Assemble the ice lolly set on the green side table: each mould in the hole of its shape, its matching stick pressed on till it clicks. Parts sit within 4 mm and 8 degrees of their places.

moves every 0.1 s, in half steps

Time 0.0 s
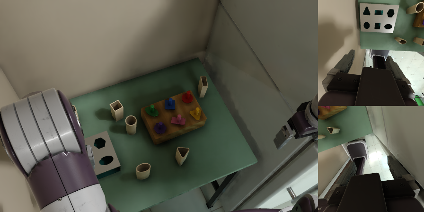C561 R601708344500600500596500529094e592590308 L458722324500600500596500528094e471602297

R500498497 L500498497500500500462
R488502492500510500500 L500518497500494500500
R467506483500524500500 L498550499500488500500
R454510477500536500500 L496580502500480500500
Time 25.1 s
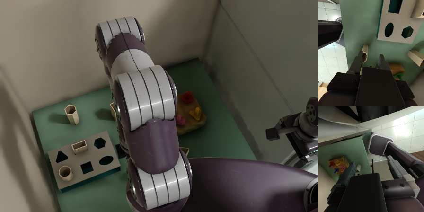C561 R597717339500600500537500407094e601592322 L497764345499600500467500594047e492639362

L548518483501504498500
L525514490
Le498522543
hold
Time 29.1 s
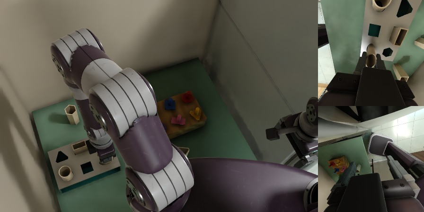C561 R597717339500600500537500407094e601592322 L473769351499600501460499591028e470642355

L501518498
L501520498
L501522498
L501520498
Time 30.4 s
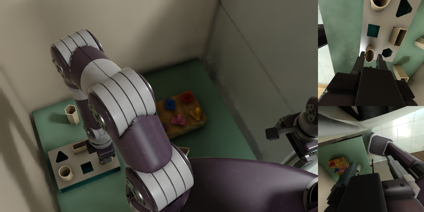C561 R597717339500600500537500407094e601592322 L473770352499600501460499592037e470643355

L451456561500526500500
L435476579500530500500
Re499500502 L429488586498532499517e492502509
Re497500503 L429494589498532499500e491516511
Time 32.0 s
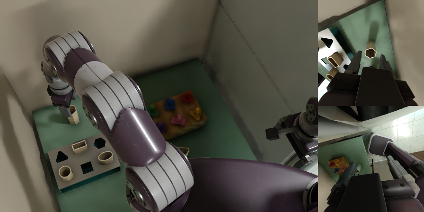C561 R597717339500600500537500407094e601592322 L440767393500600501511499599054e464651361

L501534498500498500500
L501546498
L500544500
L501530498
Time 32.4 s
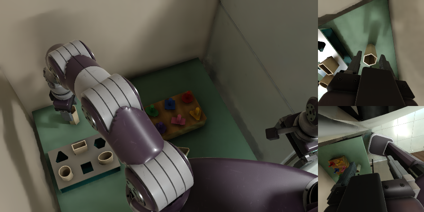C561 R597717339500600500537500407094e601592322 L440776393501600500510500599054e464660361

L503512497
hold
hold
L501498498500500500471
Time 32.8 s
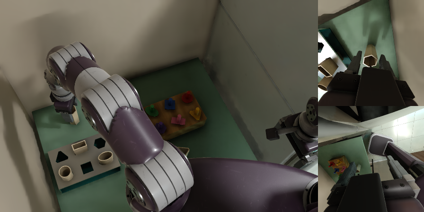C561 R597717339500600500537500407094e601592322 L440777393500600500510500599054e464661361

hold
hold
hold
L505482494500504500500
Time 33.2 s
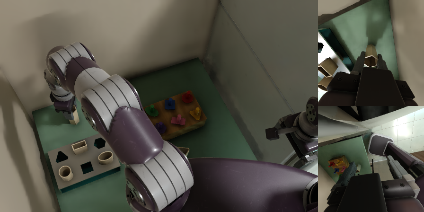C561 R597717339500600500537500407094e601592322 L440777393500600500511500599035e464661361

L511452491500510500500
L526432475500520500500
L547430454500530500500
L564438434500536500500
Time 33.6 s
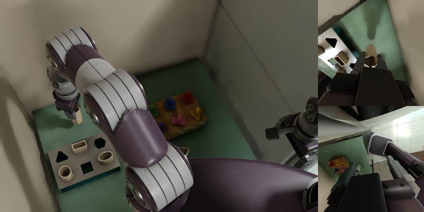C561 R597717339500600500537500407094e601592322 L445766388500600501524499597035e466647360

L574448426497536500500
L576460423497536500500
L576468423498536499500
L566482435498532499500
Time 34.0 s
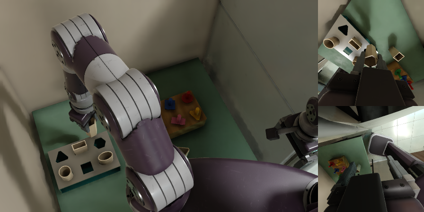C561 R597717339500600500537500407094e601592322 L462756371499600501551499586035e472632356

L546502455498524499500
L524512475498514499500
L509508489
hold
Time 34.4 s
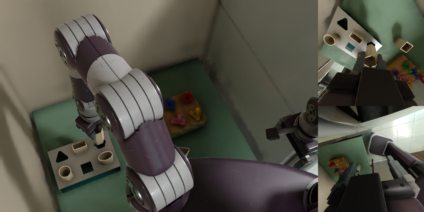C561 R597717339500600500537500407094e601592322 L466758367500600500558500581035e474632355

hold
hold
hold
L501516498
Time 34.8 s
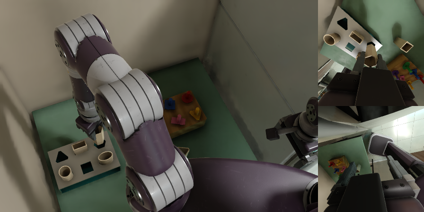C561 R597717339500600500537500407094e601592322 L466758367500600500558500581035e474632355

Re499500502 L503534500502502501500e500536500
Re497500503 L502534501e503536497
Re499500504 L501524498e503526497
L501518498
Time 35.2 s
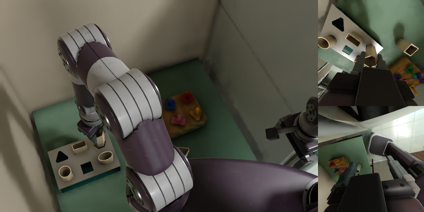C561 R597717339500600500537500407094e600592322 L466765367499600501559500581035e474638355

L503518497
L501516498
L501516498
L501518498
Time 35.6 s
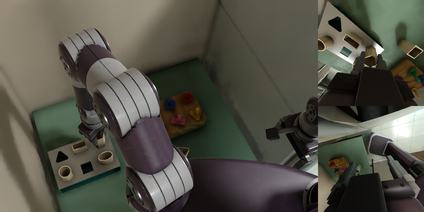C561 R597717339500600500537500407094e600592323 L466770367499600501559500581035e473643356

L501518498
L501520498
L501522498
L501522498
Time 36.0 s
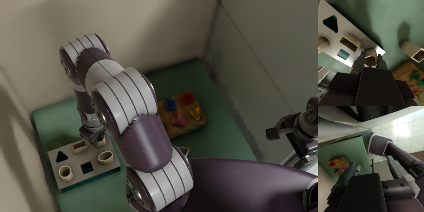C561 R597717339500600500537500407094e600592323 L466775367499600501559500581035e473647357

L501516498500500500510
L501508498500500500509
hold
hold
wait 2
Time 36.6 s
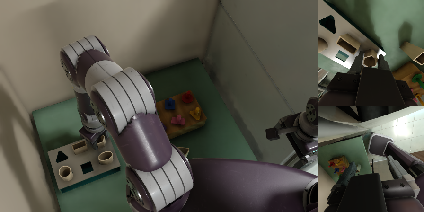C561 R597717339500600500537500407094e600592323 L466776367500600501559500581044e472650357

L501468498
L503438503500502500500e516446482
L515438531500510500500e532446493
L527454560500520500500e541468517
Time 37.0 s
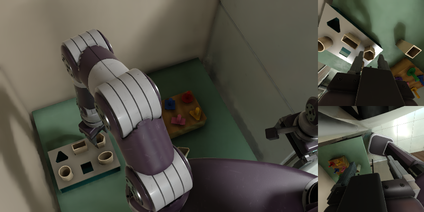C561 R597717339500600500537500407094e600592322 L467767369499600501561500579044e476642356

L535472582500526500500e544486532
Re498500499 L537486592500526500507e544504535
L536494591498526499500
L535498585498526499500
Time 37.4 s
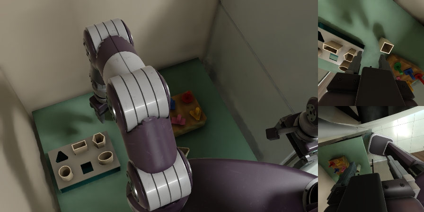C561 R597717339500600500537500407094e600592322 L475764387499600500575501566051e485641363

L529508564501520498500
L519516542501514498500
L509512521501508498500
L505504507
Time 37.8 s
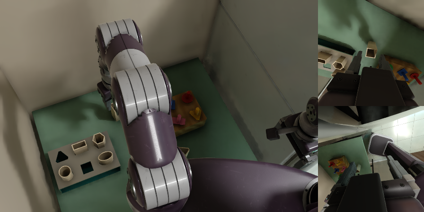C561 R597717339500600500537500407094e600592322 L479766398500600500582500557051e489647367

hold
hold
L501522498
L501544498
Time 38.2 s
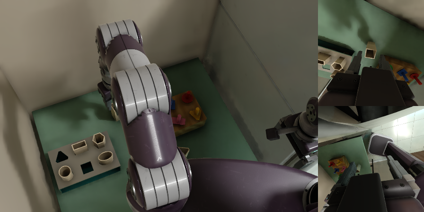C561 R597717339500600500537500407094e600592322 L479768398500600500582500557051e489648368

L501550498
L500540500
L500522497
hold
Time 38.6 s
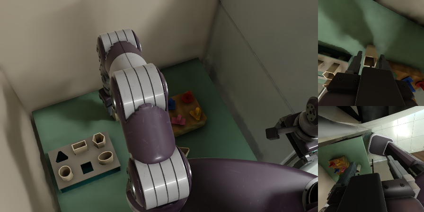C561 R597717339500600500537500407094e601592322 L479777398500600500582500557051e488657369

hold
L501498498502500501472
hold
hold
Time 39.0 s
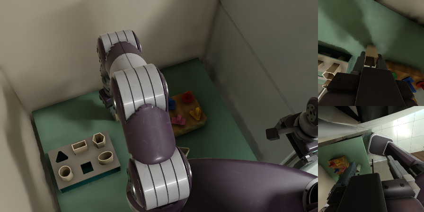C561 R597717339500600500537500407094e600592322 L479777398500600500582500557035e488656369

hold
L501492498
L500466497
L500434494500502500500
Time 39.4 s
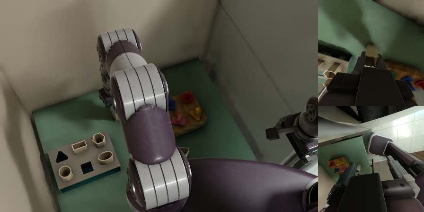C561 R597717339500600500537500407094e600592322 L479775398500600501582500557033e488654369

L496410483500506500500
L490400468498508499500
L482406448498508499500
L474422425497506500500
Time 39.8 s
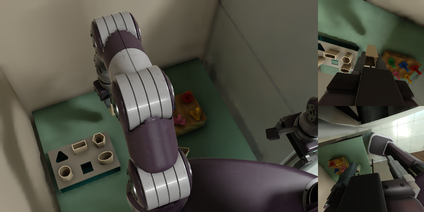C561 R597717339500600500537500407094e600592322 L477755392500600502585499553033e487635362

L466448408497506500500
L461470398497508500500
L460480392497508500500
L462484391497508500500
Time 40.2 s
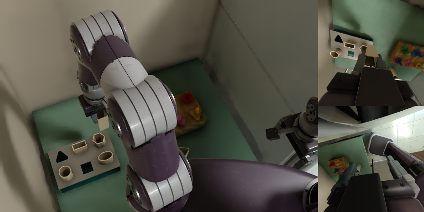C561 R597717339500600500537500407094e601592322 L469747372500600501588499548033e481624351

L462488391499506502500
L462496394499506502500
L466520405497508500500
Re499500502 L471544420497508500500e457538461
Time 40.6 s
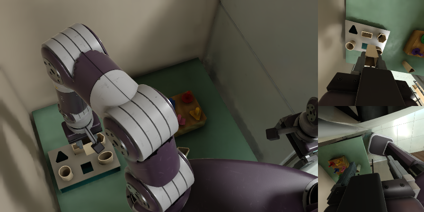C561 R597717339500600500537500407094e601592322 L461748351500600501590499544033e472622339

L482556450499506502500
L493552478
L500530494
L503510497
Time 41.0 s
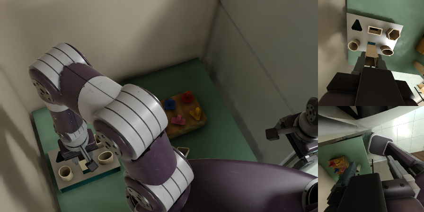C561 R597717339500600500537500407094e600592322 L458758345500600500591500541033e467631337

hold
hold
L501516498500502500500
L501534498
